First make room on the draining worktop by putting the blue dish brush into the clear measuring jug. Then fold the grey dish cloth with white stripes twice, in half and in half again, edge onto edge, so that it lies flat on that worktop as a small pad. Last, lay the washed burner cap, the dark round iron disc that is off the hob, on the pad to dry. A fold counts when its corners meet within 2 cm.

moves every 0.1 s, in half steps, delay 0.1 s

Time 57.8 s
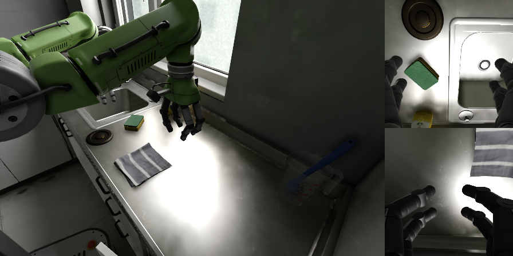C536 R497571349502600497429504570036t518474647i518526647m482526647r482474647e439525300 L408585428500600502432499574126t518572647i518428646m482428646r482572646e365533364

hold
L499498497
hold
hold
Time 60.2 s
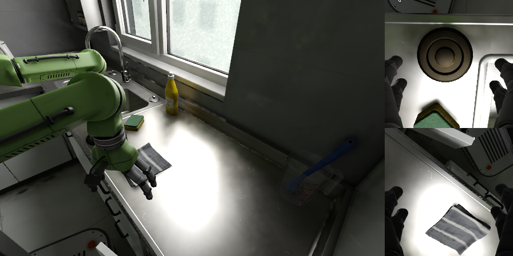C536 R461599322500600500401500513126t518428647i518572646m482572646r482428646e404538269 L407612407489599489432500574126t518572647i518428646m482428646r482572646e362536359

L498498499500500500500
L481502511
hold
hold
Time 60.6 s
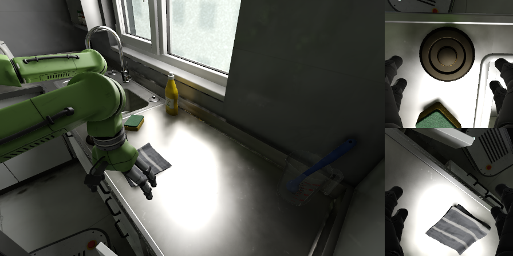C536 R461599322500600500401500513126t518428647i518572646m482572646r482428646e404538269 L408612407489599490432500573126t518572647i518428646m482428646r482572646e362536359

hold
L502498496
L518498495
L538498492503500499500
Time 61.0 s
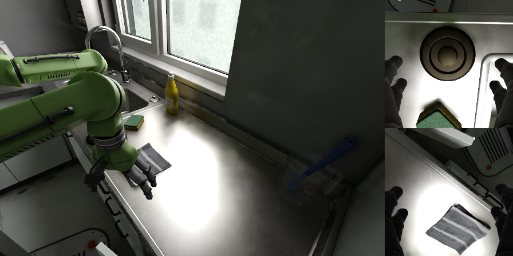C536 R461599322500600500401500513126t518428647i518572646m482572646r482428646e404538269 L409612406489599490432500574126t518572647i518428646m482428646r482572646e362536359

L556498490504500500500
L566500483504498500500
L568498475507498499500
L562500464510498498500
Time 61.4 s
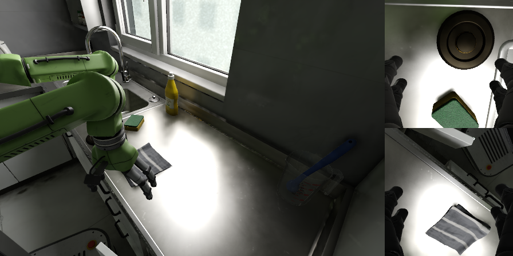C536 R461599322500600500401500513126t518428647i518572646m482572646r482428646e404538269 L421612404488599493432497573126t518572647i518428646m482428646r482572646e366536362

L554498453514498498500
L549498446517498497500
L543500443517498497500
L539508448515498496500
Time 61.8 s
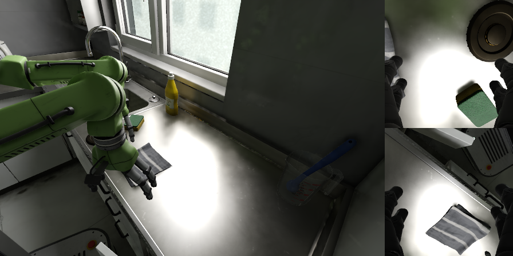C536 R461599322500600500401500513126t518428647i518572646m482572646r482428646e404538269 L432612395489599504431489571126t518572647i518428646m482428646r482572646e369536362

L527520464510498498500
L513532482
L502532496
L496524505
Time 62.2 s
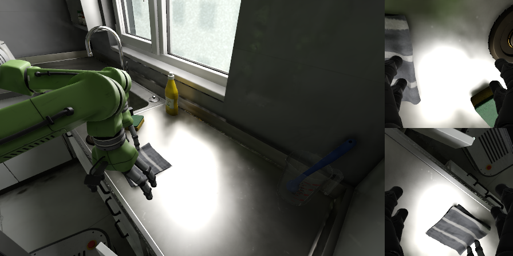C536 R461599322500600500401500513126t518428647i518572646m482572646r482428646e404538269 L438616389489599510430485570126t518572647i518428646m482428646r482572646e372537361

L491512509
L487504509501500498500
L487500509
L489498508
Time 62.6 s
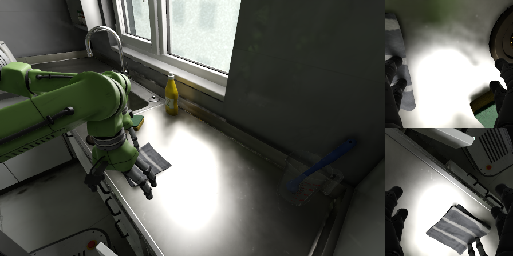C536 R461599322500600500401500513126t518428647i518572646m482572646r482428646e404538269 L436619390490599510430486570126t518572647i518428646m482428646r482572646e371538361

L493498505
hold
hold
hold
Rt500506500i500493500m500493500r500506500 L496480503498502499500
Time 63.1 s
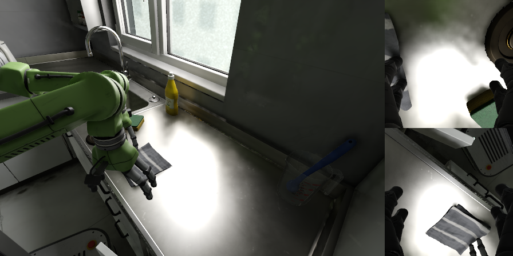C536 R461599322500600500401500513126t518428647i518572646m482572646r482428646e404538269 L435619392490599510430486570126t518572647i518428646m482428646r482572646e370538361

Rt500511500i500488500m500487500r500512500 L492462512497502496500
Rt500511500i500488500m500487500r500512500 L484454528495502496500
R496500503t500508500i500488500m500488500r500512500 L474460545495502496500
R492502521500508500500t500506500i500488500m500487500r500512500 L464472565494502495500
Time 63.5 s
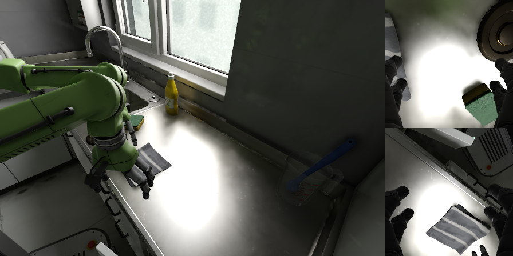C536 R461599322500600500401500513104t518440647i518560646m482559646r482440647e404538269 L433612395493599508431489571126t518572647i518428646m482428646r482572646e367536361

R487506540500514500500t500505499i500488500m500487500r500512500 L456488576492502494500
R481512562500522500500t500506499i500488500m500487500r500512500 L450496580492504494500
R477516578500528500500t500507500i500488500m500487500r500512500 L453498577495504493500
R474516585500530500500t500509500i500488500m500488500r500512500 L463498562496502494500
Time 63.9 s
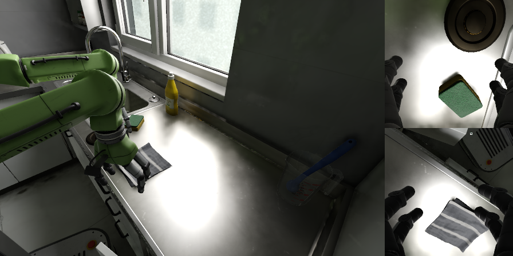C536 R458601332500600500403500525082t518447646i518545646m482543646r482455647e409540274 L424609411498600502432497573126t518572647i518428646m482428646r482572646e366537362

R474514585502530501500t500509500i500488500m500488500r500512500 L472498544
R475514583503530499500t500510500i500488500m500488500r500512500 L485498522500502500500
R473514583503530499500t500509500i500488500m500489500r500512500
R472516584502530501500t500512500i500495500m500495500r500505500
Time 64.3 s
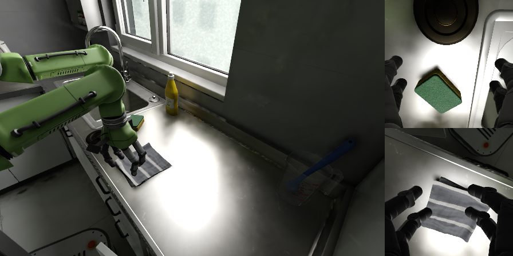C536 R453604350501600499411501545055t518459646i518530647m482528646r482469647e414542285 L420609419500600500433500574126t518572647i518428646m482428646r482572646e366537364

R474516585502530501500t500512500i500495500m500496500r500505500
R475514583502530501500t500512500i500497500r500504500
R476512580503528499500t500503499i500493498m500493498r500508498
R482510565503524499500t500513496i500476492m500478492r500524492
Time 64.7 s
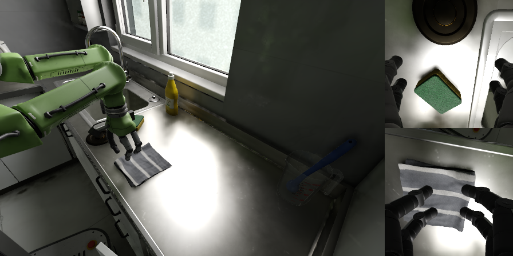C536 R448608365501600499421501561036t518472646i518525647m482523646r482475647e417541295 L420609419500600500433500574126t518572647i518428646m482428646r482572646e366537364

R486508547502518501500t500503500i500500501m500501500r500499500
R491504522t500510498i500490497m500491497r500509497
Rt500497502i500512504m500512504r500488504
R500498496503500499500
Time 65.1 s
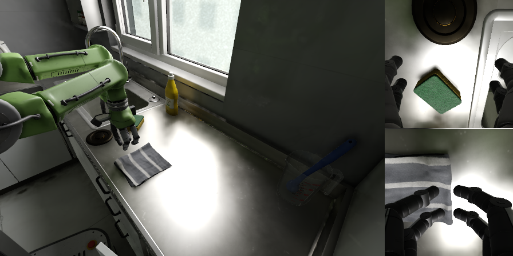C536 R445610376500600499429501571018t518481645i518514645m482514644r482485644e418540305 L420609419500600500433500574126t518572647i518428646m482428646r482572646e366537364

hold
Rm500504501
R500502500i500501500
R507518504495500496500
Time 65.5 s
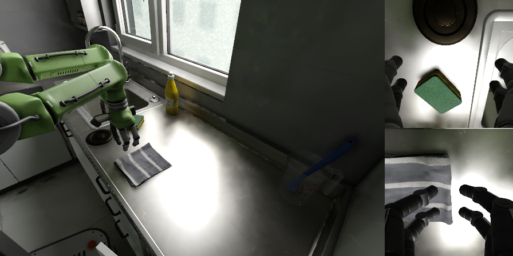C536 R445609376501600500429501571030t518478646i518523647m482523646r482477647e418540304 L420609419500600500433500574126t518572647i518428646m482428646r482572646e366537364

R513538509491500491500
R517552511489500490500
R513554509491500491500
R507544504
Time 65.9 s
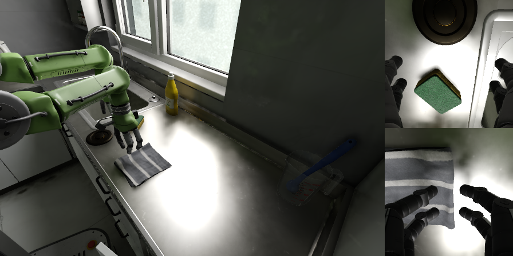C536 R448616378505600494430508571030t518477646i518523647m482523647r482477647e419539310 L420609419500600500433500574126t518572647i518428646m482428646r482572646e366537364

R501532498
R500516496
hold
hold
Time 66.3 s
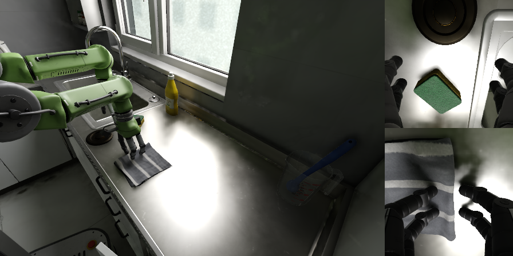C536 R449623379507599493430510571029t518477646i518522646m482522646r482477647e420539313 L419609419500600500433500574126t518572647i518428646m482428646r482572646e366537364

hold
Rt500502500i500498500m500498500r500503500
Rt500504500i500496500m500496500r500505500
R500504496t500504500r500505499
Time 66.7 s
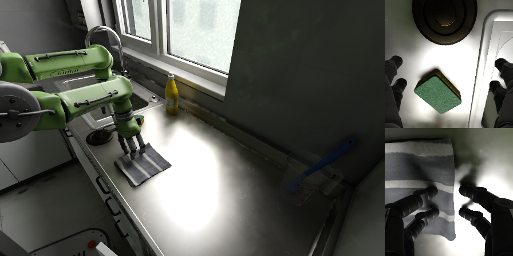C536 R449623379507599493430510571028t518478646i518522646m482522646r482478647e420539313 L420609419500600500433500574126t518572647i518428646m482428646r482572646e366537364

Rt500504501i500496501m500496501r500506500
Rt500504500i500497501m500496501r500505500
Rt500505500i500496500m500496500r500505500
Rt500506500i500495500m500495500r500505500
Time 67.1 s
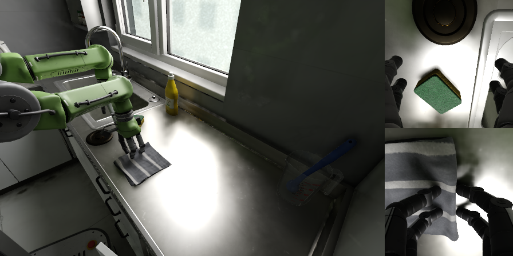C536 R449623379507599493430510571018t518483647i518517646m482517647r482484647e420539313 L420609419500600500433500574126t518572647i518428646m482428646r482572646e366537364

Rt500505500i500495500m500495500r500505500
Rt500505500i500496500m500495500r500505500
R498504495t500506500i500495500m500495500r500505500
Ri500495500m500495500r500506500
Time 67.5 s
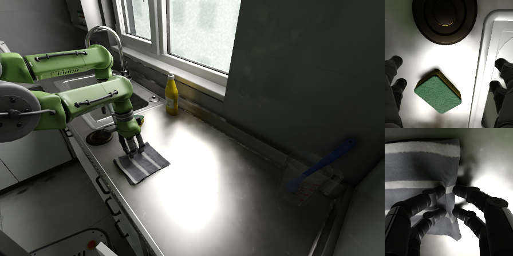C536 R449623379508599493430510571008t518489647i518513647m482512647r482489647e420539313 L420609419500600500433500574126t518572647i518428646m482428646r482572646e366537364

Rt500501499i500494500m500494500r500506500
Ri500493499m500494499r500507499
Ri500493499m500492499r500503499
Ri500493499m500496499
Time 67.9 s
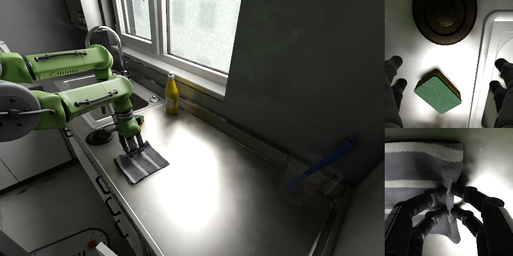C536 R449623379508599493430511571004t518490647i518510648m482510648r482491648e420538314 L419609419500600500433500574126t518572647i518428646m482428646r482572646e366537364

Ri500493499
Ri500492499
Rt500504498i500493496m500491496r500508496
Rt500509496i500487493m500485493r500515493
Rt500513494i500482490m500479490r500520490
hold
Rr500520491
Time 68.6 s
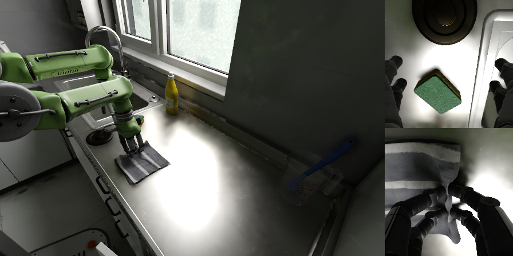C536 R449623379508599493430511571000t518490646i518506647m482508647r482491647e420539313 L420609419500600500433500574126t518572647i518428646m482428646r482572646e366537364

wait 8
R499484493501500503500
R499464493505500504500
R501444494508500506500
R501436494507500508500
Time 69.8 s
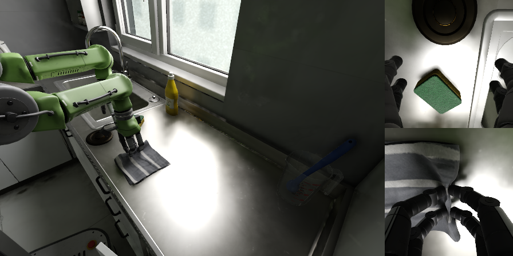C536 R449619379506600495430508571000t518490646i518506647m482508647r482492647e420539310 L420609419500600500433500574126t518572647i518428646m482428646r482572646e366537364

R500428496506500510500
R502424496506500510500
R503422495507500508500
R503422495508500511500e505478489 Le502502501
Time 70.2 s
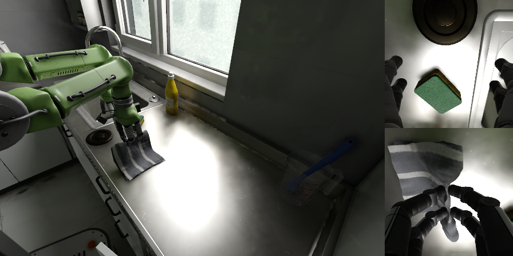C536 R449606378500600500429500571000t518490646i518506647m482508647r482492647e420538307 L420609419500600500433500574126t518572647i518428646m482428646r482572646e366537364

R503422495508500511500
R503424495506500510500
R501436494505500507500
R502450496504500506500
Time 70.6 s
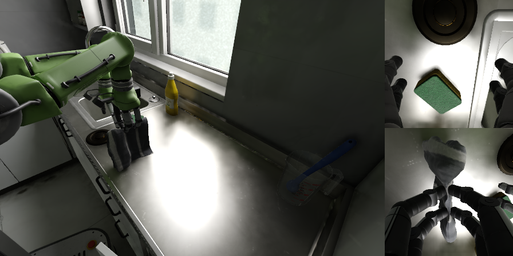C536 R450590378494600506430491571000t518490646i518506647m482508648r482492647e421534304 L420609419500600500433500574126t518572647i518428646m482428646r482572646e366537364

R499472497
hold
R501498498500500500500
hold
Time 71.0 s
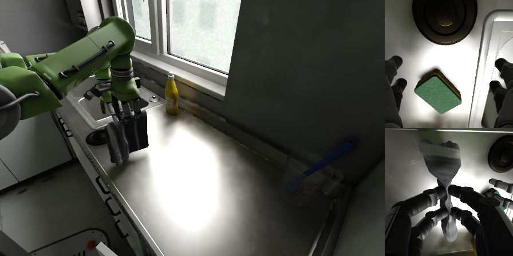C536 R450583377491599508430488570000t518490646i518506647m482508648r482492647e422532304 L420609419500600500433500574126t518572647i518428646m482428646r482572646e366537364

hold
hold
hold
hold
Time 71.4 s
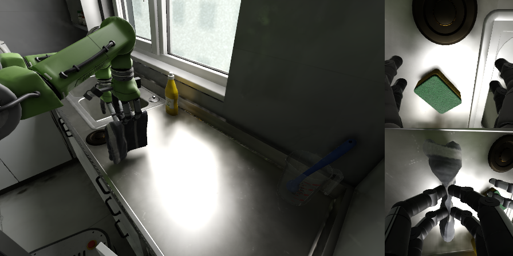C536 R450583377491599508430488570000t518490646i518506647m482508648r482492647e422532304 L420609419500600500433500574126t518572647i518428646m482428646r482572646e366537364

hold
hold
hold
hold
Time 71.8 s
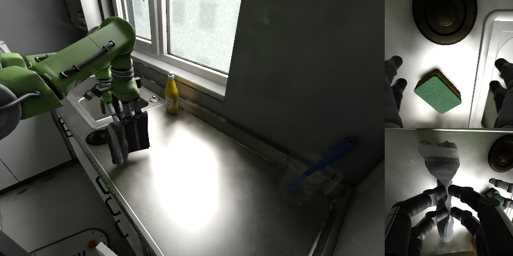C536 R450583377491599508430488570000t518490646i518506647m482508648r482492647e422532304 L420609419500600500433500574126t518572647i518428646m482428646r482572646e366537364

hold
hold
hold
hold
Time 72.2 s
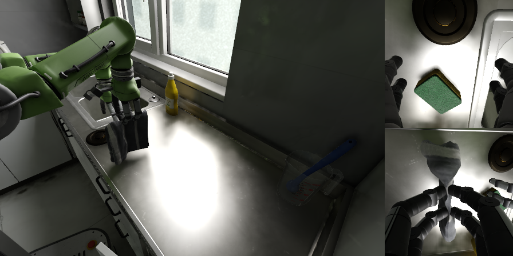C536 R450583377491599508430488570000t518490646i518506647m482508648r482492647e422532304 L420609419500600500433500574126t518572647i518428646m482428646r482572646e366537364

hold
hold
hold
hold
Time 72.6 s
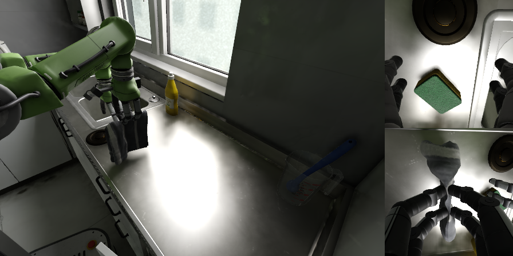C536 R450583377491599508430488570000t518490646i518506647m482508648r482492647e422532304 L420609419500600500433500574126t518572647i518428646m482428646r482572646e366537364

hold
hold
hold
hold
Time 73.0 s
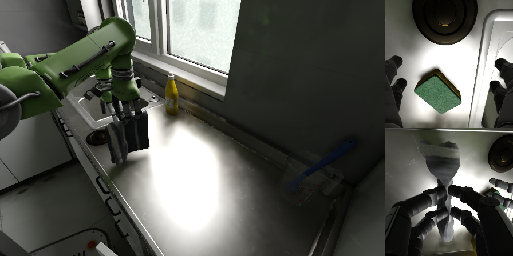C536 R450583377491599508430488570000t518490646i518506647m482508648r482492647e422532304 L420609419500600500433500574126t518572647i518428646m482428646r482572646e366537364

hold
hold
hold
hold
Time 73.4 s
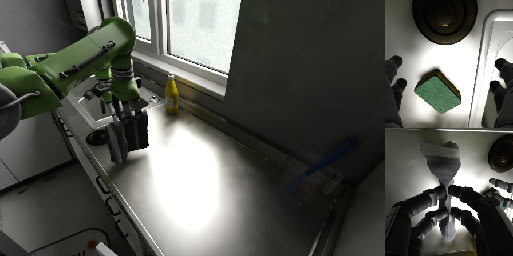C536 R450583377491599508430488570000t518490646i518506647m482508648r482492647e422532304 L420609419500600500433500574126t518572647i518428646m482428646r482572646e366537364

hold
hold
hold
hold
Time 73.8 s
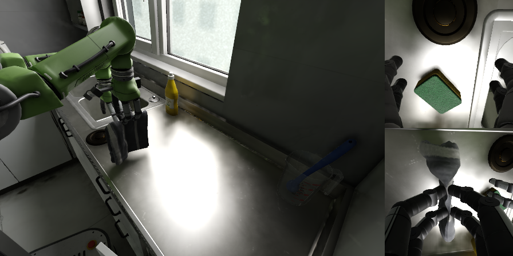C536 R450583377491599508430488570000t518490646i518506647m482508648r482492647e422532304 L420609419500600500433500574126t518572647i518428646m482428646r482572646e366537364

hold
hold
hold
hold
